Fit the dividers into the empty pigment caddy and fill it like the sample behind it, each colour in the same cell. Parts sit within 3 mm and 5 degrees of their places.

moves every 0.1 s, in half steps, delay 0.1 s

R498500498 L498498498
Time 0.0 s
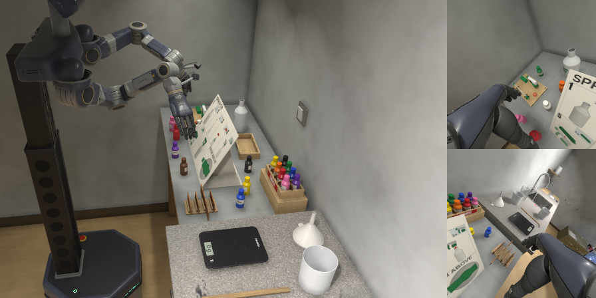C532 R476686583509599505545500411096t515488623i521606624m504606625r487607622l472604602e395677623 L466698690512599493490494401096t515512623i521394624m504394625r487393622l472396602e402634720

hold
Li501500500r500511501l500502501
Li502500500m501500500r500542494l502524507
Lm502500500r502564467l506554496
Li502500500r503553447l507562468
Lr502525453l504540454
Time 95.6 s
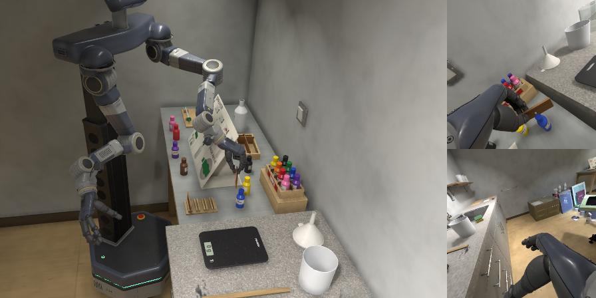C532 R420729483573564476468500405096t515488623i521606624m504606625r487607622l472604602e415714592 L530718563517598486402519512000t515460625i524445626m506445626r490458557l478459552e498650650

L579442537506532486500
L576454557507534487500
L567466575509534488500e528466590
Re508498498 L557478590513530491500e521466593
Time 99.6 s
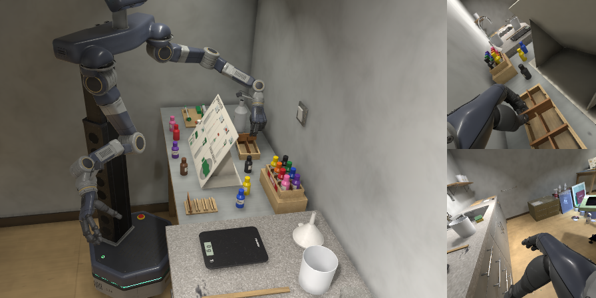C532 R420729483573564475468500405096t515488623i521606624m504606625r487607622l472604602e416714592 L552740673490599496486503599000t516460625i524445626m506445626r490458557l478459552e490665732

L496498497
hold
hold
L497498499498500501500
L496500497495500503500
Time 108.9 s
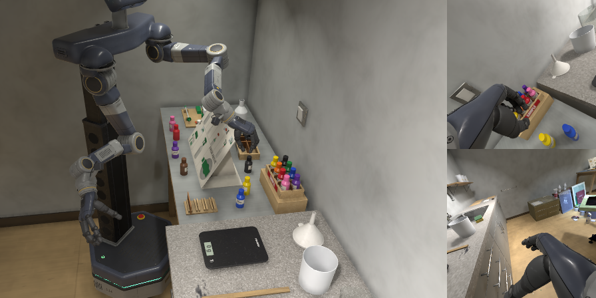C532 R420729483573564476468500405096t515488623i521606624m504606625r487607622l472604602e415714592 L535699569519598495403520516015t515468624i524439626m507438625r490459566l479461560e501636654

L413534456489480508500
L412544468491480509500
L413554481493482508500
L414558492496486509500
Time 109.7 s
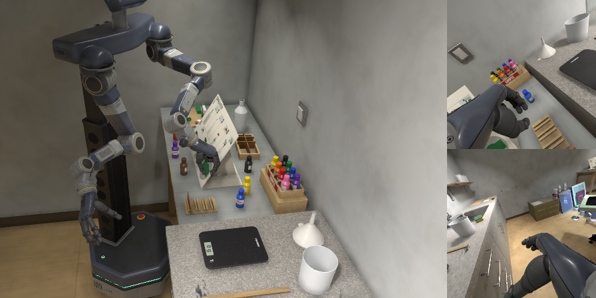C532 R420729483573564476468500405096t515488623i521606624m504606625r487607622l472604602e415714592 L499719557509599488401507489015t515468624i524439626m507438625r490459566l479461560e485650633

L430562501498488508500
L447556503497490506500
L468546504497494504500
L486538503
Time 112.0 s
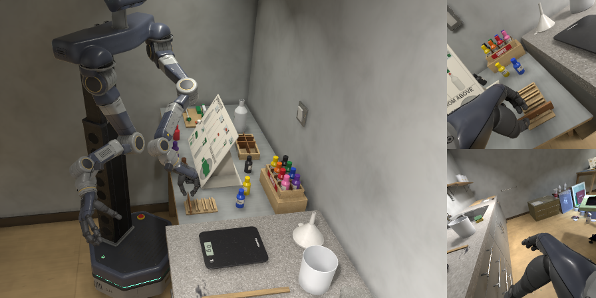C532 R420729483573564476468500405096t515488623i521606624m504606625r487607622l472604602e415713592 L480748557502599487402499478015t515468624i524439626m507438625r490459566l479461560e471667627

L499512503
hold
hold
Lt500496500i500506499m500505499
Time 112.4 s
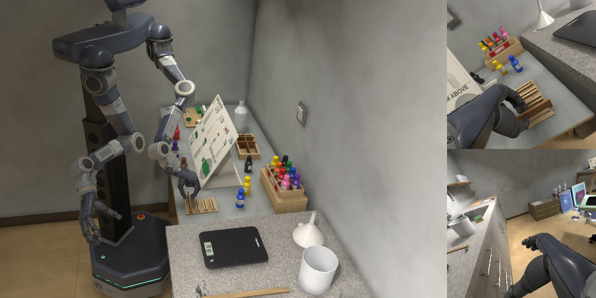C532 R420729483573564476468500405096t515488623i521606624m504606625r487607622l472604602e415713592 L480751557502599487402499478015t515468624i524439626m507438625r490459566l479461560e470669627

Li500507499m500506499
Lt500496500m500505500
Lt500496500i500505500m500504500
Lt500496500i500504500m500504500
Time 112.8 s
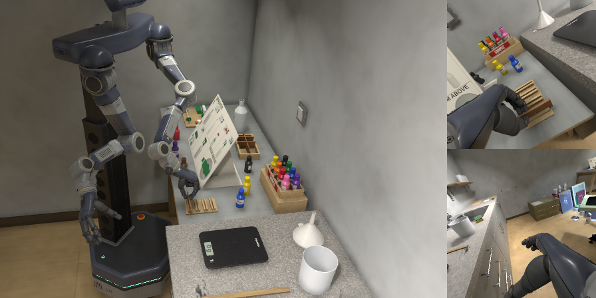C532 R420729483573564476468500405096t515488623i521606624m504606625r487607622l472604602e415713592 L480751557502599487402499478005t515464624i524445625m507444625r490459566l479461560e470669627

Lt500496500i500504500m500505500
Lt500499500i499501500m499500500
Lt500495498i499503499m499501499r500500499l500500499
Lt501492497m499501498r500500497l501500497
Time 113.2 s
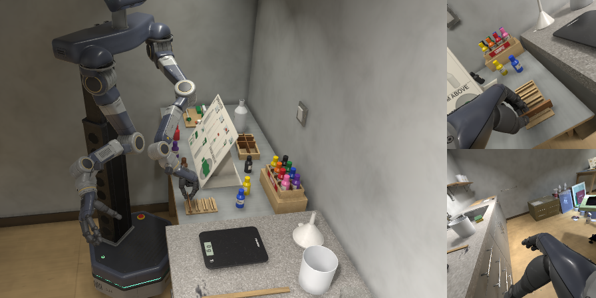C532 R420729483573564476468500405096t515488623i521606624m504606625r487607622l472604602e415713592 L480751557503599486402499478002t515463625i524447626m506446625r490459566l479461560e470668627

Lt501491497i499505498m500504498
Lr500500497
Lt500493498r500500497l500500498
Lm500503499l500500498
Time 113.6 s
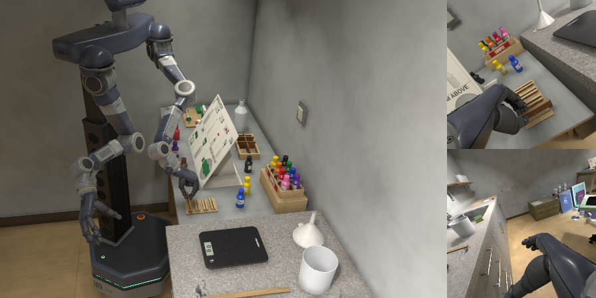C532 R420729483573564476468500405096t515488623i521606624m504606625r487607622l472604602e415713592 L480751557502599487402499478000t515462624i524447626m506447625r490460563l479461557e470668627

Lr500500497l500500498
L499488503r500500497l501499498
L499474503
L499462503
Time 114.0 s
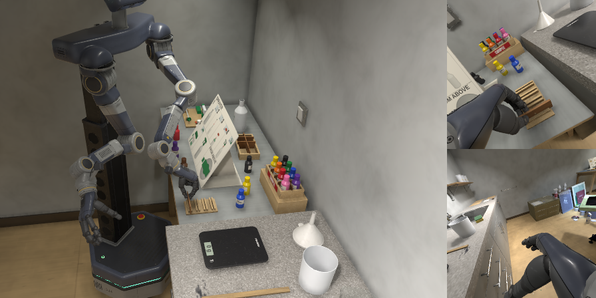C532 R420729483573564476468500405096t515488623i521606624m504606625r487607622l472604602e415713592 L480750557503599487402499478000t515462624i524447626m506447625r490460559l479460554e470668627

L499456503r500499499l500499499e516474500
L499460503e513474500
L500468504e511480499
L500480504r499499499
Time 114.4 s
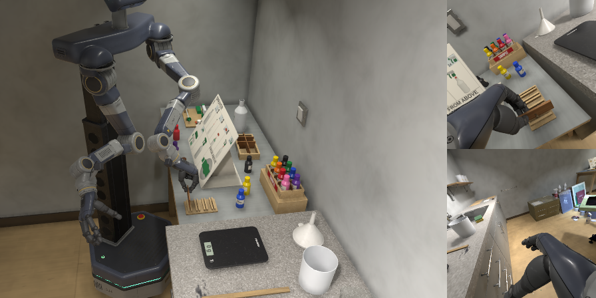C532 R420729483573564476468500405096t515488623i521606624m504606625r487607622l472604602e415713592 L480742557503599486402499478000t515462624i524448625m506447625r490459558l479459553e474663627

L499488503
hold
L499496503
hold
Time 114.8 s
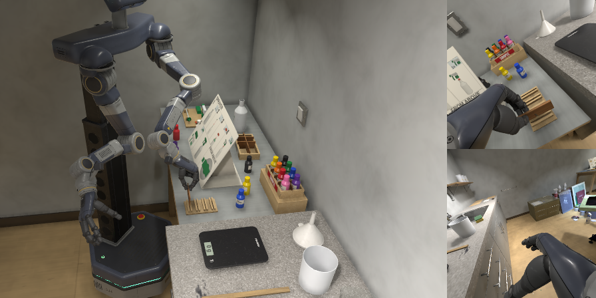C532 R420729483573564476468500405096t515488623i521606624m504606625r487607622l472604602e415714592 L480740557502599487402499478000t515462624i524448625m506447625r490458558l479459553e475662627

hold
hold
Le498510501
Le498530508
Le496544514
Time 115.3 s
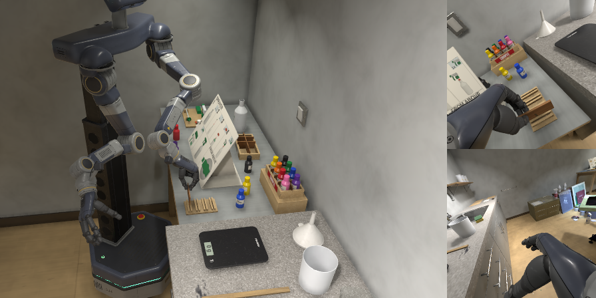C532 R420729483573564476468500405096t515488623i521606624m504606625r487607622l472604602e415714592 L480739557503599487402500478000t515462624i524448625m506447625r490458558l479459553e475662628

L499500503e494544514
Le489546513
L499498503e487542514
Le484540513
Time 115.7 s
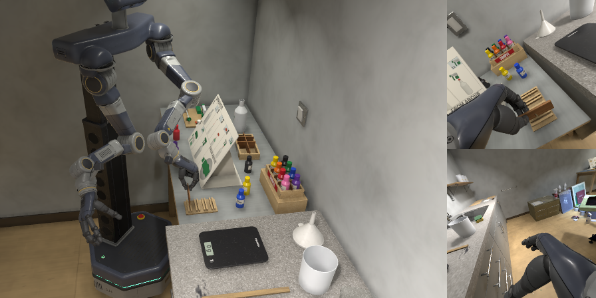C532 R420729483573564476468500405096t515488623i521606624m504606625r487607622l472604602e415714592 L480739557502599487402499478000t515462624i524448625m506447625r490458558l479459553e474672631

Le481540510
Le478538510
Le477536508
Le475534509
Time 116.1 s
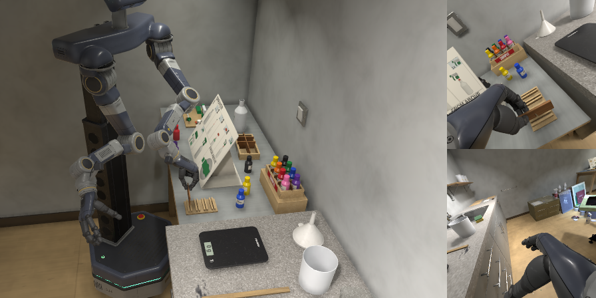C532 R420729483573564476468500405096t515488623i521606624m504606625r487607622l472604602e415713592 L480739557502599487402499478000t515462624i524448625m506447625r490458558l479459553e470680634

Le472532508
Le469530505
Le469528505
Le466524505
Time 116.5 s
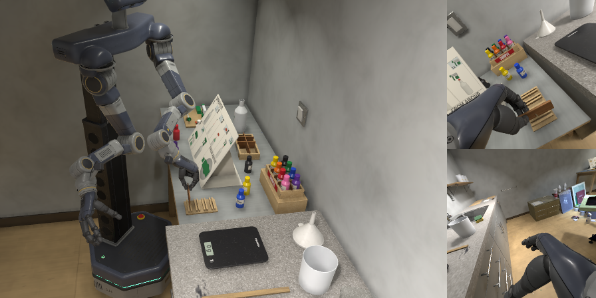C532 R420729483573564476468500405096t515488623i521606624m504606625r487607622l472604602e415714592 L480739557502599487402499478000t515462624i524448625m506447625r490458558l479459553e464687635

Le465522503
Le464520501
Le464518501
L504496503499500498500e469514501
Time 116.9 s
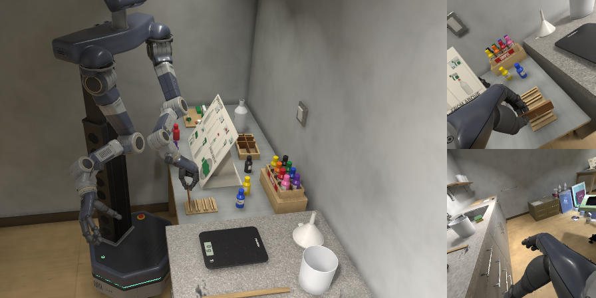C532 R420729483573564476468500405096t515488623i521606624m504606625r487607622l472604602e415714592 L480739557502599487402499478000t515462624i524448625m506447625r490458558l479459553e457693636

L520486503498502496500e488506504
L540470503498506496500
L564456502495508496500
L582446501495508496500
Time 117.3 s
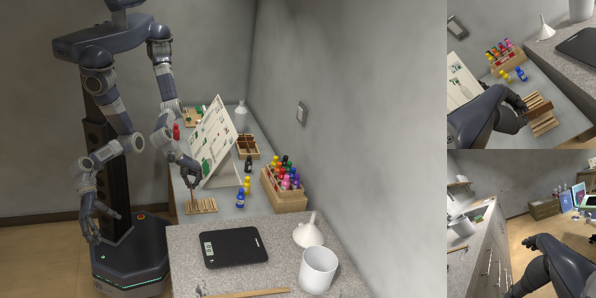C532 R420729483573564476468500405096t515488623i521606624m504606625r487607622l472604602e415713592 L485736557503599486402501480000t515462624i524448625m507447625r490458558l479459553e455694637

L590440502495510496500
L590438502494510494500
L590438502494510494500
L590438502494512494500
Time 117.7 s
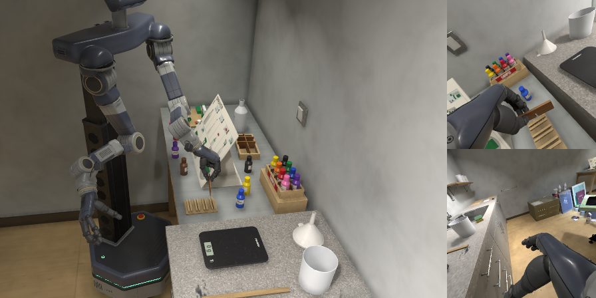C532 R420729483573564476468500405096t515488623i521606624m504606625r487607622l472604602e415713592 L504724556506598482401503487000t515462624i524448625m507447625r490458558l479459553e463692639

L592440510496514493500
L592442519498516492500
L588446532502520490500
L584452546506526490500
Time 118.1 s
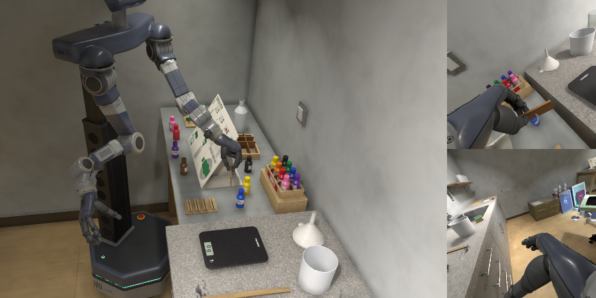C532 R420729483573564476468500405096t515488623i521606624m504606625r487607622l472604602e415713592 L522713557508598480400507496000t515462624i524448625m507447625r490458558l479459553e472687641

L573462561509530488500
L561470572511532487500
L544482578514532488500
L533492582517532489500e521524564
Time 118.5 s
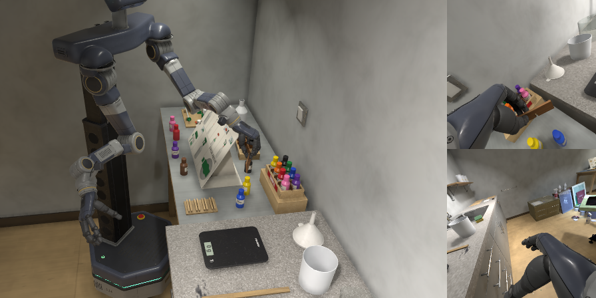C532 R420729483573564476468500405096t515488623i521606624m504606625r487607622l472604602e415713592 L541703570512598484403515520000t515462624i524448625m507447625r490458558l479459553e480689650

L522500583517532489500
L516504585517532489500
L510508586518532488500
L508510587519532490500
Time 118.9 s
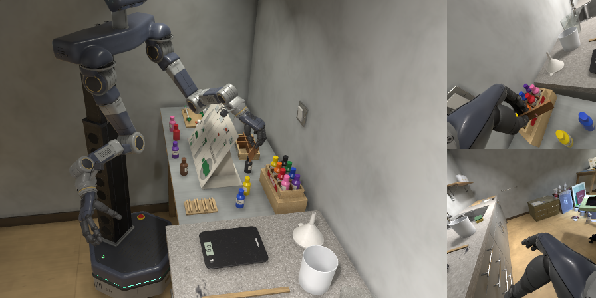C532 R420729483573564476468500405096t515488623i521606624m504606625r487607622l472604602e415713592 L547703588518598492412519544000t515462624i524448625m507447625r490458558l479459553e482695664

L505514590519532492500
L504518593517532493500
L505520595515534494500
L507522598514536497500
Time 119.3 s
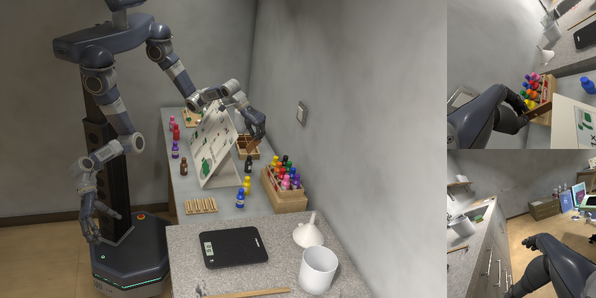C532 R420729483573564476468500405096t515488623i521606624m504606625r487607622l472604602e415713592 L549706607524597501427518566000t515462624i524448625m507447625r490458558l479459553e479702678

L506528601513536500500
L507534603512536505500
L508538600508534511500
L508544596504532516500
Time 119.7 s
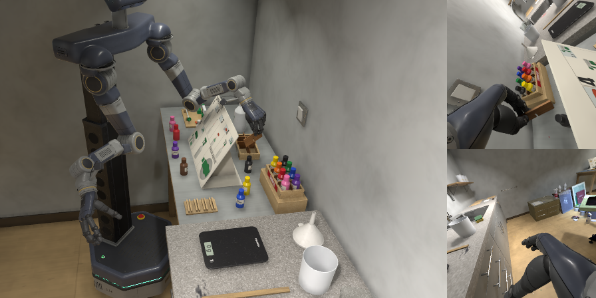C532 R420729483573564476468500405096t515488623i521606624m504606625r487607622l472604602e415713592 L551712629525597503448511585000t515462624i524448625m507447625r490458558l479459553e474705689

L507548589501530522500
L507550580499526528500
L507552573497524529500
L506556567497524529500t502492498
